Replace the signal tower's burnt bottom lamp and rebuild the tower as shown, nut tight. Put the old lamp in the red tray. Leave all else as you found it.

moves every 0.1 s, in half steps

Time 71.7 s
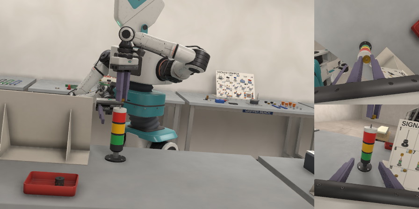C509 R460593680525534409403500474081e392594790 L469562649500600499446500416025e542513648

L495514523502472500500
L499520506
L502518500
L500512500
L500510500
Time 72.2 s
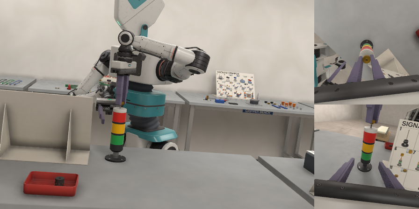C509 R461593680525534409403500474081e392594790 L468567652500600500456500410025e542515648

L500510500
hold
hold
L500500500
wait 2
L500502500
L500506500
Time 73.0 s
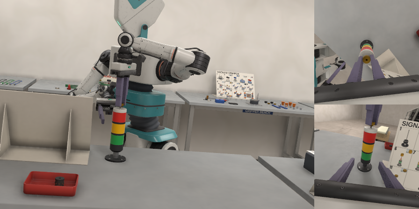C509 R461593680525534409403500474081e392594790 L468568652500600500456500410025e542515648

L500508500
L500508500500506500500
L500504500500542500500
L500502500500580500500e500500500
L500502500500604500500
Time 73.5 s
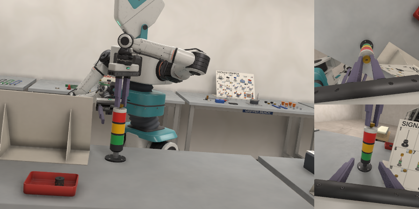C509 R461593680525534409403500474081e392594790 L468569652500600500424500435025e542516647

L500502500500614500500
L500502500500616500500
L500502500500618500500
L500502500500618500500e500508498
L500502500500618500500
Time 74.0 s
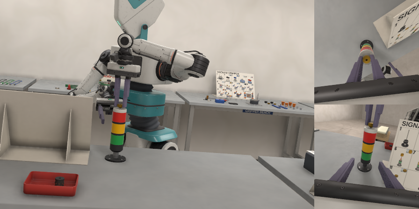C509 R461593680525534409403500474081e392594790 L468569652500600500408500540025e541518647

L500502500500618500500
L500502500500616500500e500502500
L500502500500616500500
L500502500500618500500
L500502500500618500500
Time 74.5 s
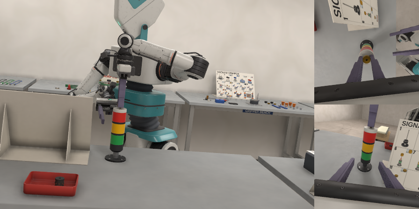C509 R461593680525534409403500474081e392594790 L468569652500600500485500599025e541520647

L500502500500618500500
L500502500500618500500e498502500
L500502500500618500500
L500502500500618500500
L500502500500618500500
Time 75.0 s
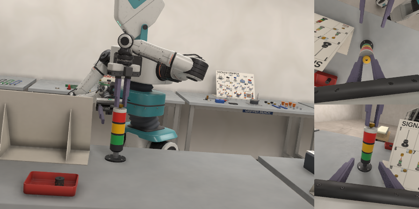C509 R461593680525534409403500474081e392594791 L468569652500600500589500546025e541522646

L500502500500618500500
L500502500500616500500e498504500
L500502500500616500500
L500502500500618500500
L500502500500618500500
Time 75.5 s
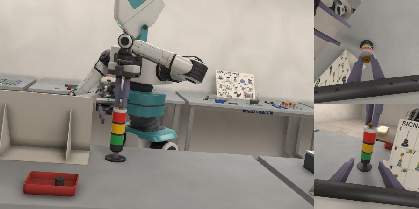C509 R461593680525534409403500474081e392594790 L468569652500600500580500441025e540524646

L500502500500616500500e498502500
L500502500500610500500
L500502500500596500500
L500502500500558500500
L500502500500520500500
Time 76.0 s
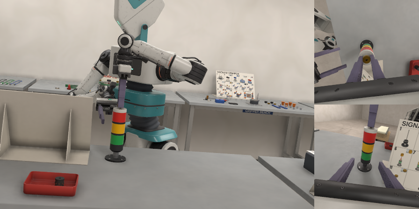C509 R461593680525534409403500474081e392594790 L468569652500600500514500401025e540525646

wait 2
L500502500500500500510
L500502500500500500508
hold
L500502500500498500500
hold
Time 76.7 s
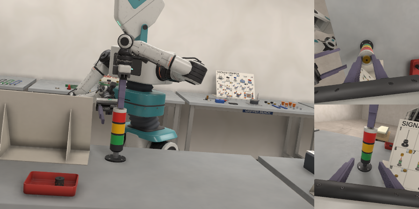C509 R461593680525534409403500474081e392594790 L468570652500600500514500401033e540526646

hold
L500498500500476500500
L500498500500436500500
L500500500500406500500
L500500500500390500500e506492501
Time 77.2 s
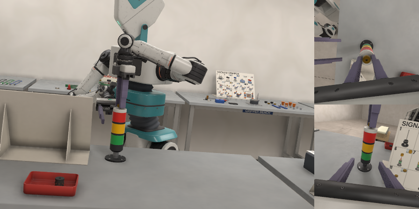C509 R461593680525534409403500474081e392594790 L468569652500600500545500411033e540525646

L500500500500384500500
L500500500500384500500
L500500500500384500500e506492501
L500500500500382500500
L500500500500382500500
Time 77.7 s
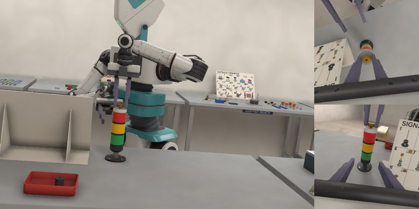C509 R461593680525534409403500474081e392594791 L468569652500600500599500511033e540523646

L500500500502382500500
L500500500500382500500e508490502
L500500500500382500500
L500500500500384500500
L500500500500384500500
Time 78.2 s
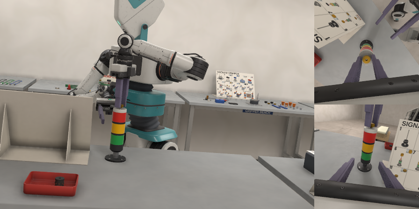C509 R461593680525534409403500474081e392594791 L468569652500600500534500594033e541521646

L500500500500382500500e503490503
L500500500500382500500
L500500500498382500500
L500500500498382500500
L500500500500384502500
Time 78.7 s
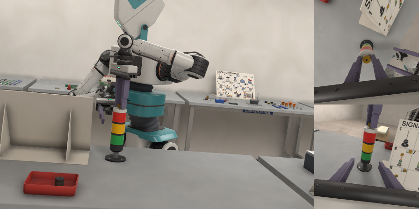C509 R461593680525534409403500474081e392594790 L468570652500600500438500578033e541519647

L500500500500384500500e503486503
L500500500500382500500
L498500500500382500500
L500500500500382500500
L500500500500384500500
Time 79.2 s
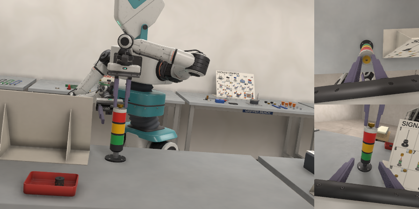C509 R461593680525534409403500474081e392594791 L468569651500600500406500467033e542517647

L502500500500388500500
L502500500500394500500e503490503
L500500500500422500467
L498500500500464500500
hold
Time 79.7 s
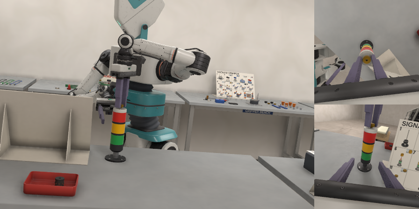C509 R461593680525534409403500474081e392594791 L468570652500600500457500410026e542516648

hold
L500500500500500500500
hold
L500500500500522500500
L500500500500562500500
L500500500500594500500
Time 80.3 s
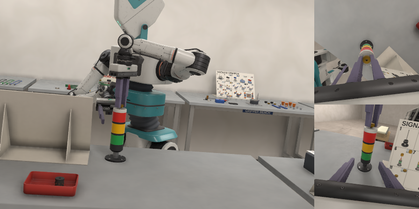C509 R461593680525534409403500474081e392594791 L468570652500600500438500421025e542516647

L500500500500610500500e500502500
L500500500500616500500
L500500500500618500500
L500500500500618500500
L502500500500616500500
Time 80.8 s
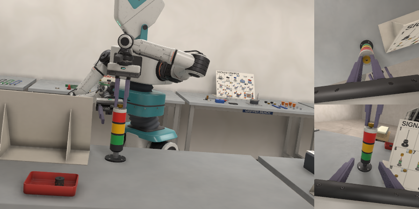C509 R461593680525534409403500474081e392594790 L468570651500600500402500518025e542518647

L502500500500616500500e498502500
L502500500500618500500
L502500500500618500500
L502500500500618500500
L502500500500618500500
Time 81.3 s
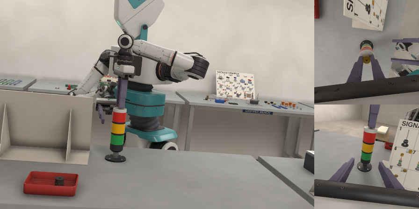C509 R460593680525534409403500474081e392594791 L468570652500600500463500593025e541520646

L502500500500618500500e498502500
L502500500500618500500
L502500500500616500500
L502500500500616500500
L502500500500618500500
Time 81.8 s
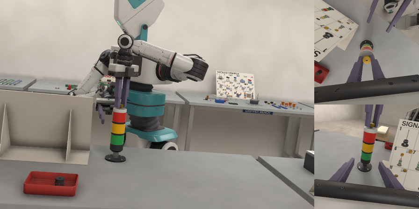C509 R461593680525534409403500474081e392594791 L468570652500600500575500566025e541522646

L502500500500618500500e500502500
L502500500500618500500
L500500500500618500500
L500500500500618500500
L500500500500618500500e498500500
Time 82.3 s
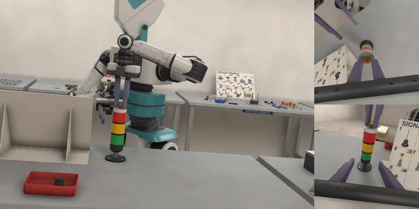C509 R461593680525534409403500474081e392594790 L468570652500600500592500460025e540524646

L500500500500618500500
L500500500500612500500
L500500500500606500500
L500500500500578500500
L500500500500536500500
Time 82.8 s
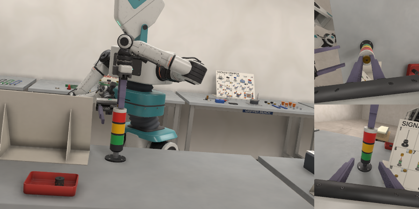C509 R461593680525534409403500474081e392594790 L468570652500600500519500402025e539525646

hold
hold
L500500500500500500510
L500500500500500500508
hold
hold
